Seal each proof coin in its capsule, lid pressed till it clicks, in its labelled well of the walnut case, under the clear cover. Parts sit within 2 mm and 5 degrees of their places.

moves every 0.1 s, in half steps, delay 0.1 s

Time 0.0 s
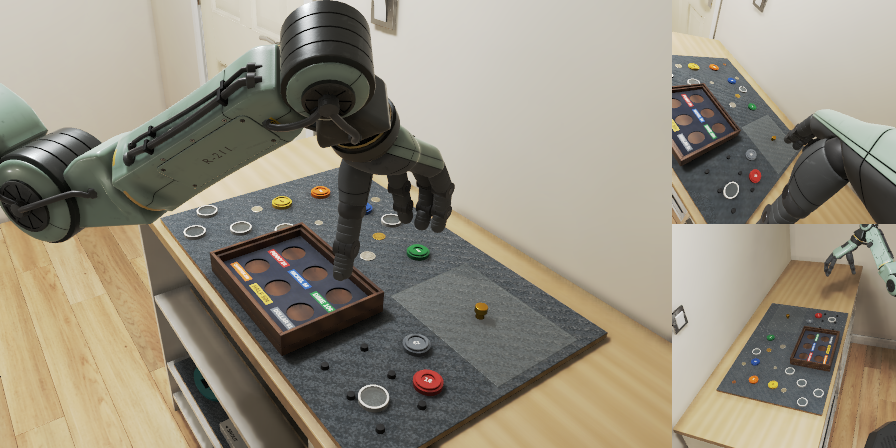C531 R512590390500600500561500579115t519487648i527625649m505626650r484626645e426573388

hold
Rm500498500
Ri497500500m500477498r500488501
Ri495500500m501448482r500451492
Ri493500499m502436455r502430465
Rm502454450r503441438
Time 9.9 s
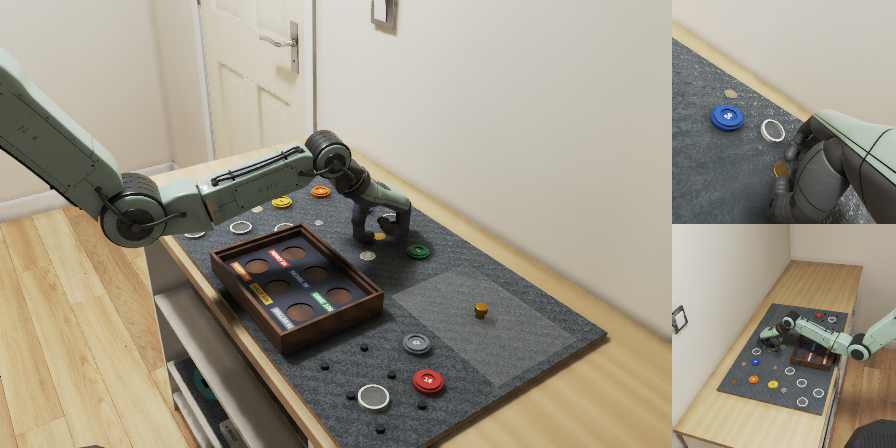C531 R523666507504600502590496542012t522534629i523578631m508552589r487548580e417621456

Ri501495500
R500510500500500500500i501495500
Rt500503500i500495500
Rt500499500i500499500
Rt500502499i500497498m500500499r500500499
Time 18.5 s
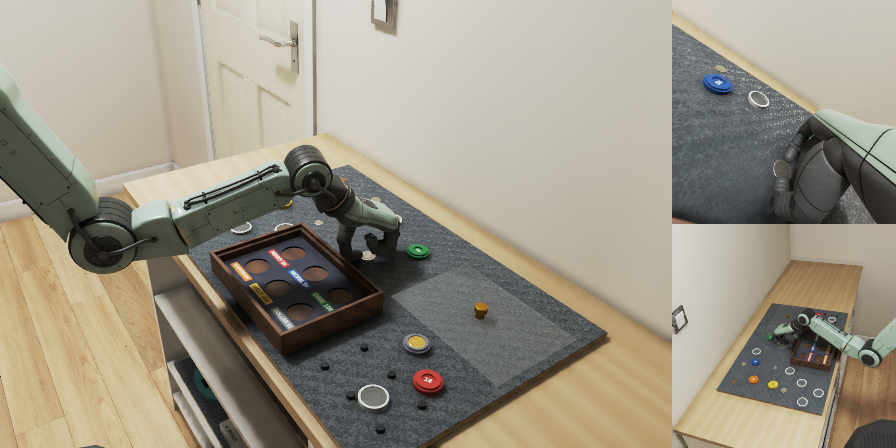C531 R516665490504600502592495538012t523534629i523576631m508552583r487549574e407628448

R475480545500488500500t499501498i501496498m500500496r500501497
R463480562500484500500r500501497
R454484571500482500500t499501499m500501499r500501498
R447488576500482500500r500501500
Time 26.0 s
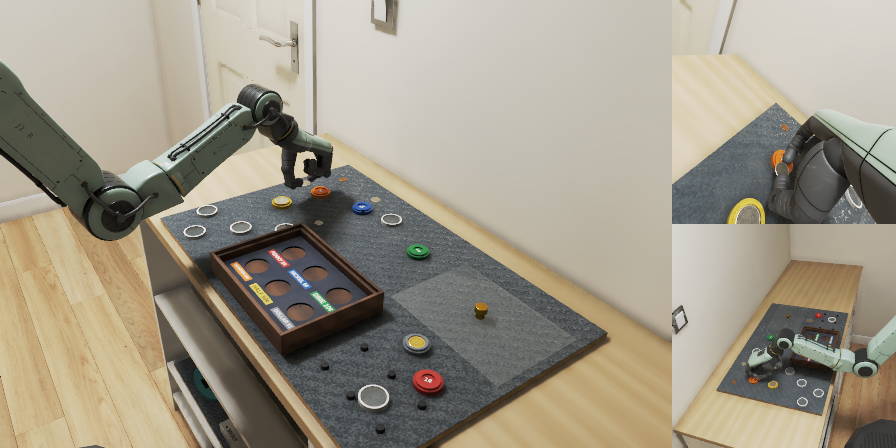C531 R486657550502600502578497563008t522537629i524573631m508553579r487551570e404624470

R534516518500514496500t501506498i501494498m500501498r500501498
R519510510502508496500
Rm500500499
R502502500t501505498i501495498m500500499
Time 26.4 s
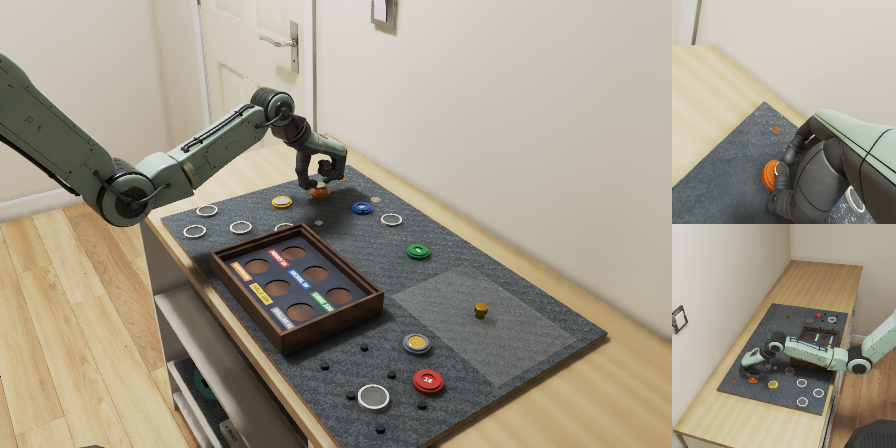C531 R492660552503600503582496558008t522536629i524573631m508554576r487552568e406621472

Rt500503498i500497498
Rt500502499m500500502r500499501
Ri500498499m500499503r500499502
R498506498m500499504r500499503
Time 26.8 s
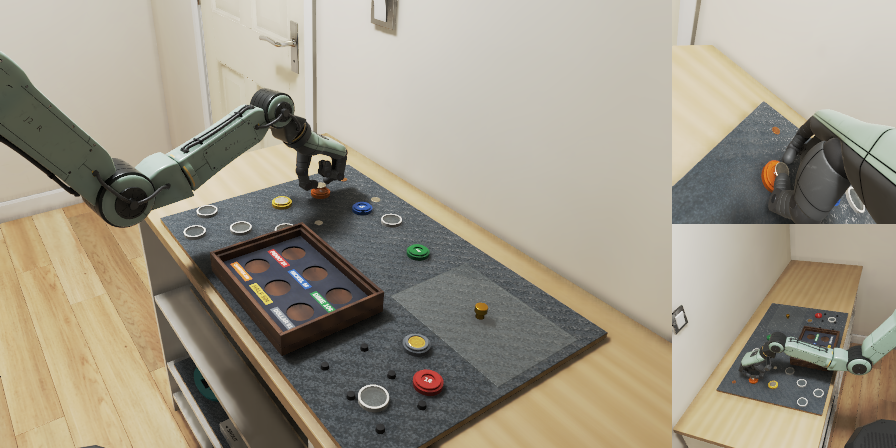C531 R492660552504600503582495558008t522536629i524573631m508554578r487551569e406622472

R498514498500502500500
R498514498t500503499i500497499
R500508500
Rt500501500i500499500
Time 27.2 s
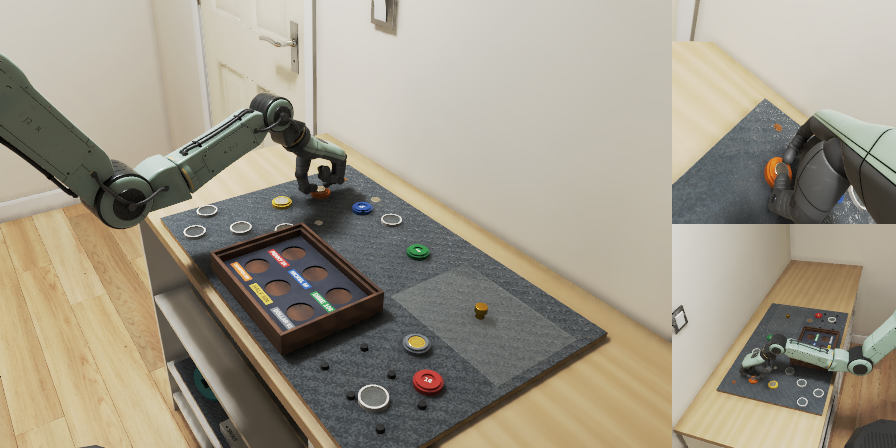C531 R491663552504600503582496557008t522536629i524573631m508553580r487551571e405622472

Rt500499500i500501500m500500499
hold
Rt500498500i500502500
Ri500502500
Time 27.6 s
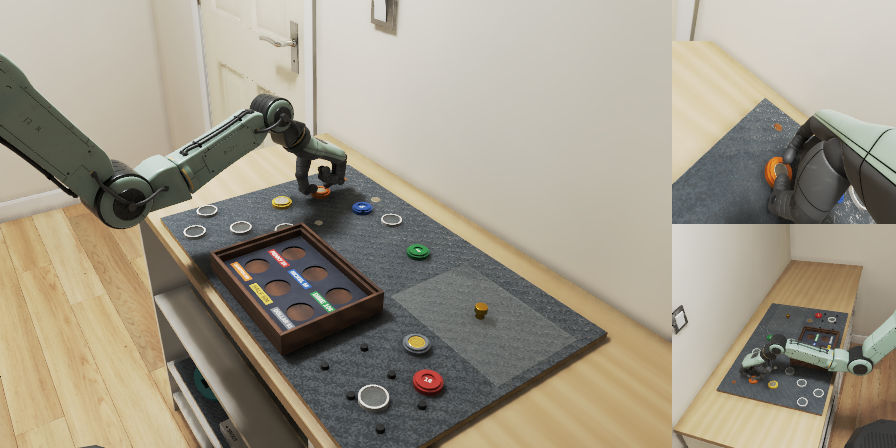C531 R492663552504600503582495557010t522535629i524574631m508553579r487551571e405622472

Rt500497500i499504500r500500499
Rt500498500
Rt500499500i499503500m500500504r500499503
Rt500501500m500499505r500499505
Rm500500505
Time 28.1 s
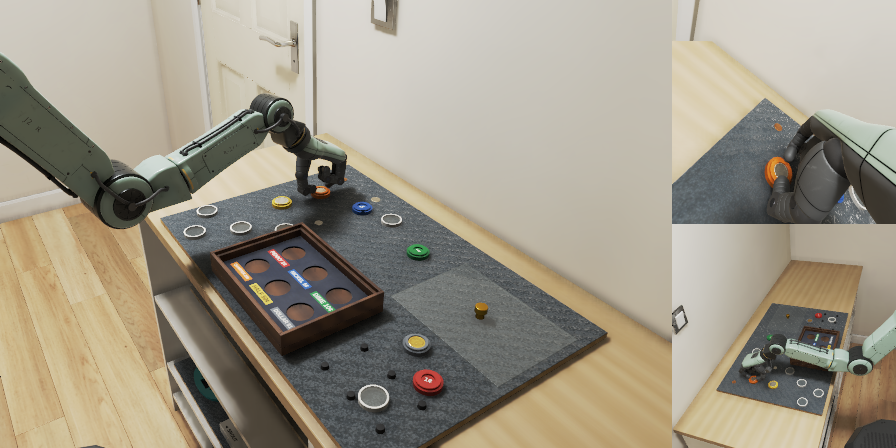C531 R492663552504600503582495557014t522533629i523578631m508553581r487550572e405622472

Rm500500505r500499504
Ri500500499m500500504r500499504
R500498500m500500504
Rr500500502
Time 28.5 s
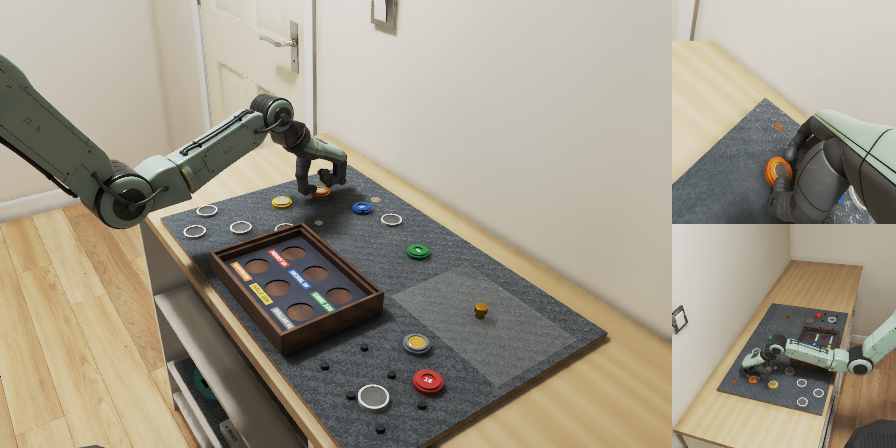C531 R491663552504600503582496557013t522534629i523579631m508552587r487548578e405622472

hold
Rr500500501
hold
R504492498500502500500
R514486498500504500500
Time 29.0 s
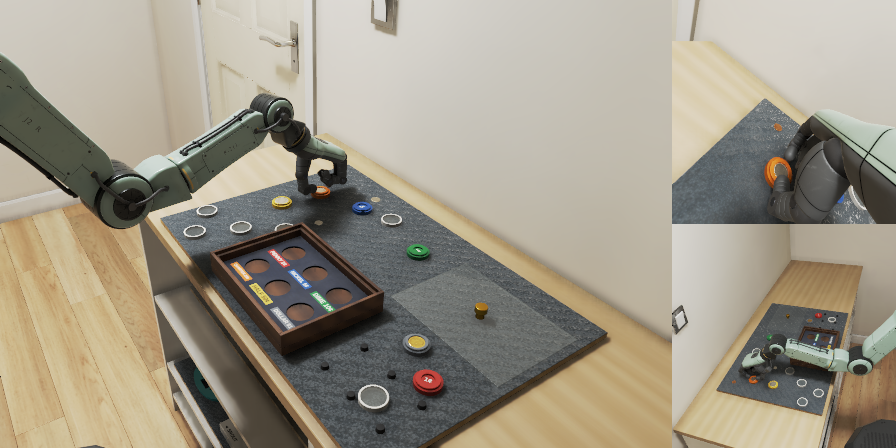C531 R492662552504600503582496556013t522534629i523579630m508552589r487548580e406622472

R539484492500514500500
R566486489500524500500
R586492486500530500500
R597496483498534500500
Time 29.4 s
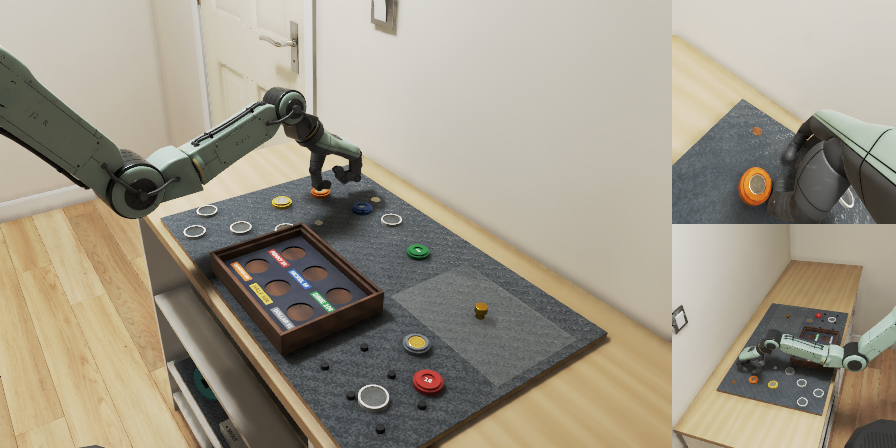C531 R505659550504600502590496542013t522534629i523579630m508552589r487548580e413616476

R590500484498532500500
R574502486500526498500
R550506490500518498500
R529506495500510498500
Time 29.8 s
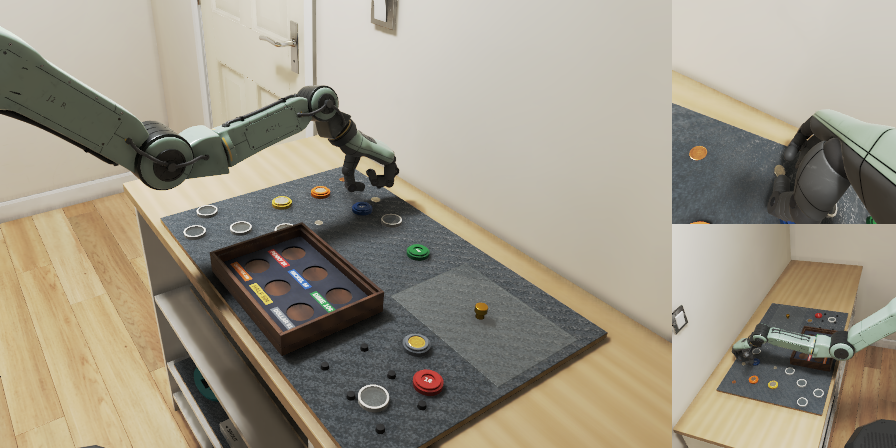C531 R522660547503600501597497524013t522534629i523579630m508552589r487549580e424606481

R512506497
R502502498500502498500
hold
hold
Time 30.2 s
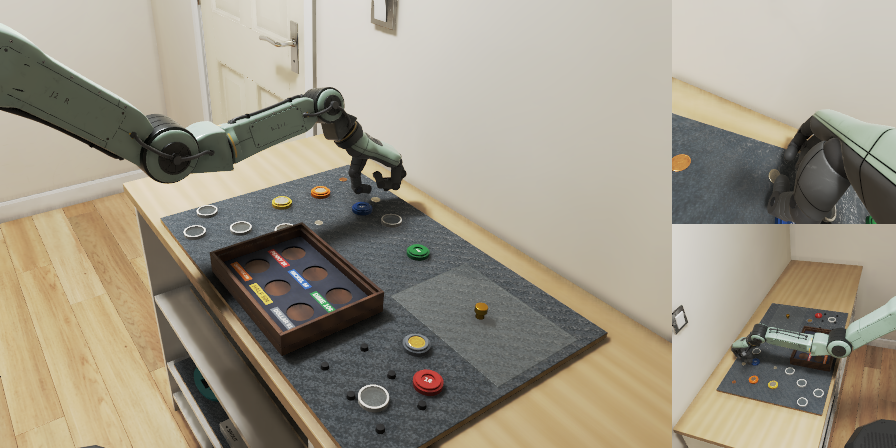C531 R523660546504600501598496521013t522534629i523579630m508552589r487549580e425605482

R500508500
R500514500
R500516500
R498516500
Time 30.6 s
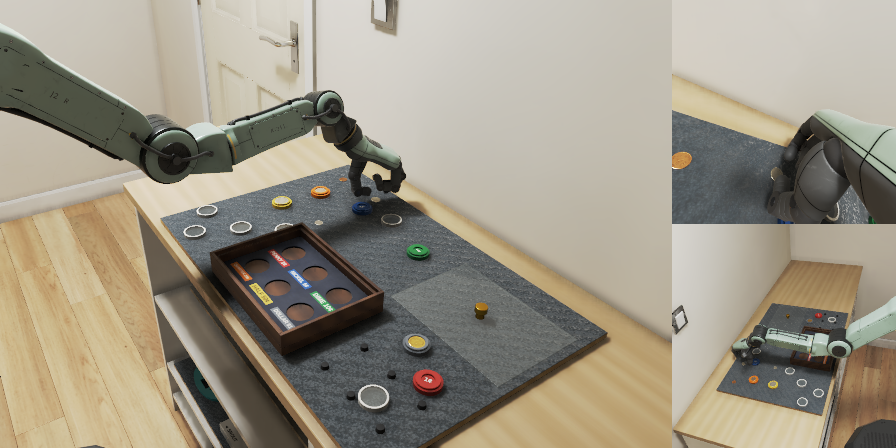C531 R523663546504600501598496522013t522534629i523579630m508552589r487549580e425605482

R498518500
R500520500t500502500i500499500
R500514500t500505500i500495500
hold
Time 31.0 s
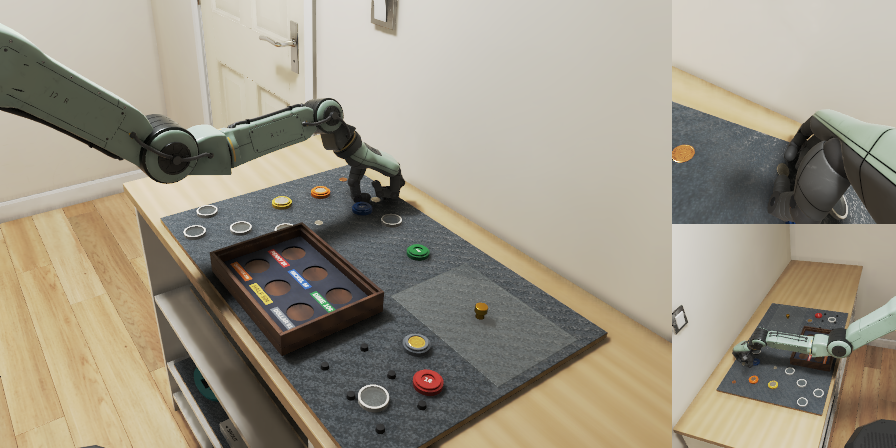C531 R523666546504600501598496521011t522535629i523577630m508552589r487549580e425605482

Ri501495500
R502506500i501495500
Ri501495500
Rt500503500i500495500
